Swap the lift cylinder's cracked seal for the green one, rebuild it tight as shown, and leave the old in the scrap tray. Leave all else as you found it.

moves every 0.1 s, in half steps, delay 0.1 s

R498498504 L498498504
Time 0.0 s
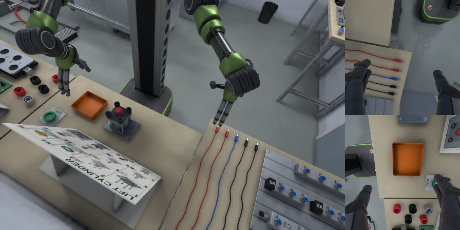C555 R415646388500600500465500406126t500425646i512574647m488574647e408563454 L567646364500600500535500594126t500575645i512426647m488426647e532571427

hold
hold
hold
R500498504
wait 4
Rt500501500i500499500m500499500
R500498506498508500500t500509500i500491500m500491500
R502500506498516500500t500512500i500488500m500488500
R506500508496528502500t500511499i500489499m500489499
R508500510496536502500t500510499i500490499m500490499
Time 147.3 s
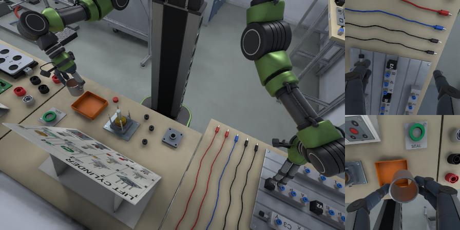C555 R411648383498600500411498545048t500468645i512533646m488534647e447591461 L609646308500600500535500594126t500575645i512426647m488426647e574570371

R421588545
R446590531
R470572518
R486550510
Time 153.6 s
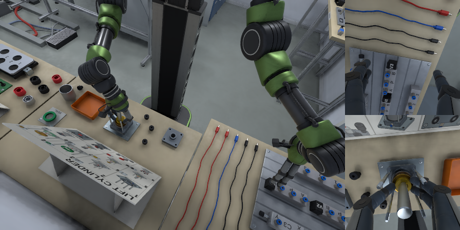C555 R462664355498600501411497545029t500478645i512524647m488524647e449589448 L609646308500600500535500594126t500575645i512426647m488426647e573570371

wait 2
R500498502
R500494502
R498476502
R498456502
R498438502t500508498i500494499m500493498
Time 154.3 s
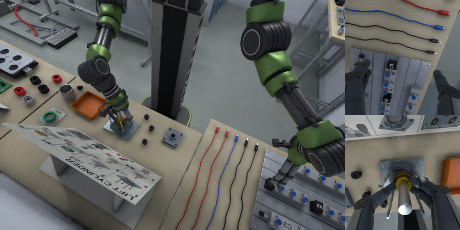C555 R462662355497600501410497544027t500478645i512522646m488522647e449589448 L609646308500600500535500594126t500575645i512426647m488426647e573570371

R500426504
R500420504
R502422502
R518438498
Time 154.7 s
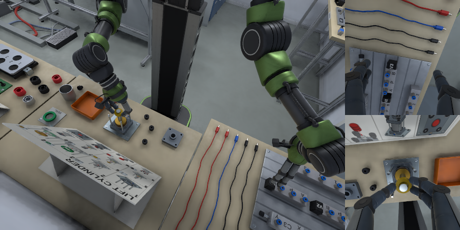C555 R462649355498600500410498545026t500479645i512522647m488522647e449589450 L609646308500600500535500594126t500575645i512426647m488426647e573570371

R542456493
R576476487
R602490481
R620504479
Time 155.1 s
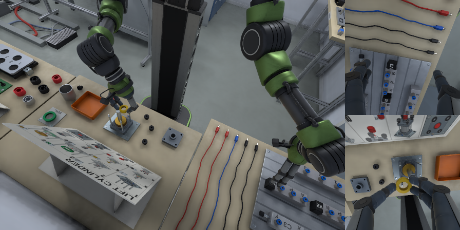C555 R471642354497600501411497545026t500479645i512522647m488522647e450589448 L609646308500600500535500594126t500575645i512426647m488426647e573570371

R626514478500500498500
R628524480
R626530478
R624538478
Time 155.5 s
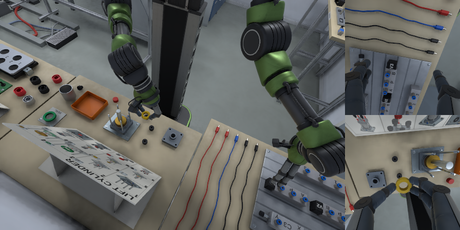C555 R493645349497600501410497544026t500479645i512522647m488522647e455588441 L609646308500600500535500594126t500575645i512426647m488426647e573570371

R618548479
R608560481
R592568485
R562566491
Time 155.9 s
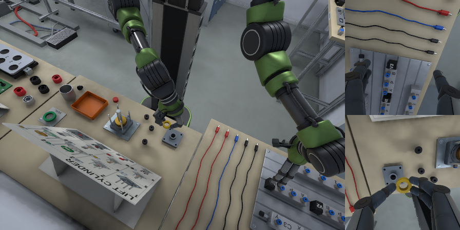C555 R513654345497600502410497544026t500479645i512522647m488522647e463584432 L609646308500600500535500594126t500575645i512426647m488426647e573571371

R532556496
R510534500
hold
hold
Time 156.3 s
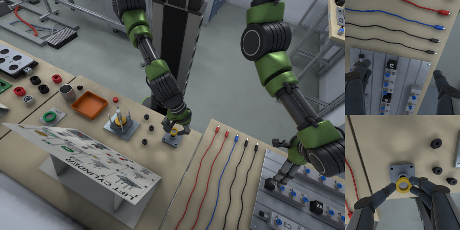C555 R519663344498600501410497544026t500479645i512522647m488522647e468580426 L609646308500600500535500594126t500575645i512426647m488426647e573571371

R498500504
hold
hold
R500508502
R500518502
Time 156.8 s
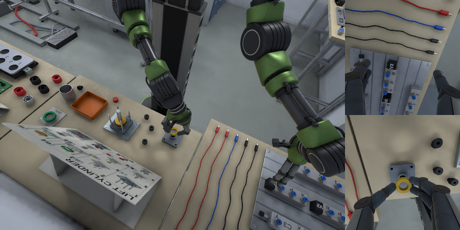C555 R519663344498600501410498545026t500479645i512522647m488522647e468580426 L609646308500600500535500594126t500575645i512426647m488426647e573571371

R500530502
R498536502
R498532504
R498522502
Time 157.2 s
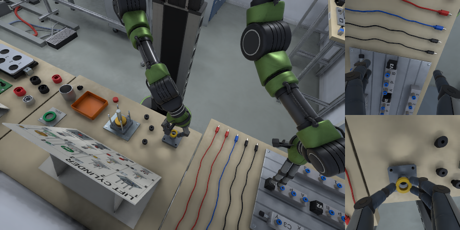C555 R519668344498600501410498545026t500479645i512522647m488522647e469579424 L609646308500600500535500594126t500575645i512426647m488426647e573571371

hold
hold
hold
hold
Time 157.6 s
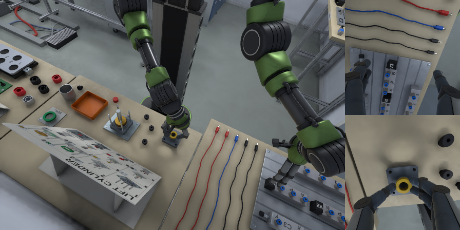C555 R519671344498600501411498545026t500479645i512522646m488522647e470578422 L609646308500600500535500594126t500575645i512426647m488426647e573571371

Rt500504498i500497499m500497499
Rt500501500i500500501m500500501
R500496504t500499500i500502500m500502500
R500492504t500497500i500503500m500503500
R500476502t500496500i500504499m500504499
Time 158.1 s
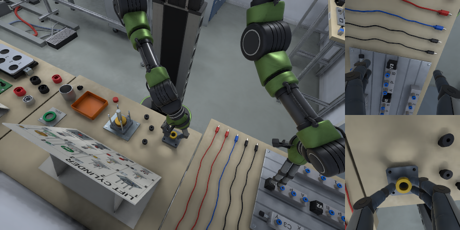C555 R519671344498600501411498545029t500477645i512524647m488524647e470578422 L609646308500600500535500594126t500575645i512426647m488426647e573571371

R496460502500502500500t500494500i500505500m500505500
R482438506502514502500t500495500
R464422510504524504500i500502500m500502500
R436418513506536504500
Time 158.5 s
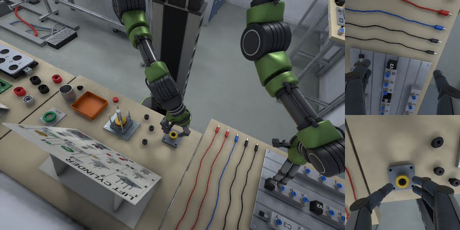C555 R518663344497600502412497548040t500471645i512528647m488528647e468580425 L609646308500600500535500594126t500575645i512426647m488426647e573571371

R412422517506540506500
R392434521508542506500
R382444523508542506500
R376454522508542506500
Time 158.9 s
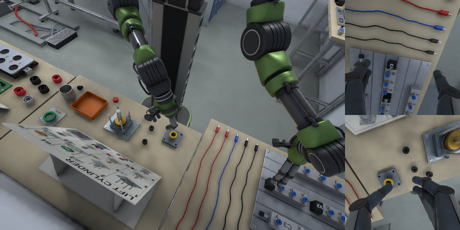C555 R503651347496600506426493567041t500470645i512529647m488529647e462585435 L609646308500600500535500594126t500575645i512426647m488426647e573571371

R374462524508542506500
R374470524508544508500
R374478524508544508500
R380488523508544508500
